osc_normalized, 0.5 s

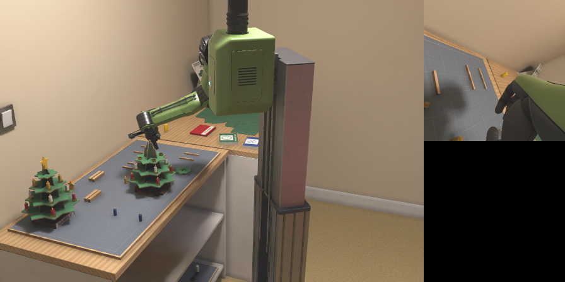R 253 -603 122, -35 -16 -92, 5 -99 15, 14, tips 17 26 106, 18 67 108, 7 44 74, -10 40 66. Base. Camera 439 1361 949, -20 -90 -38, -97 23 -1

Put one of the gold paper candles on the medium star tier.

[0.003, 0.000, 0.003, 0.005, -0.004, 0.000, 0.71, 0.000, 0.000, 0.000, 0.000, 0.000, 0.000, 0.000, 0.000, 0.000, 0.000, 0.000, 0.000, 0.000, 0.000, 0.401]
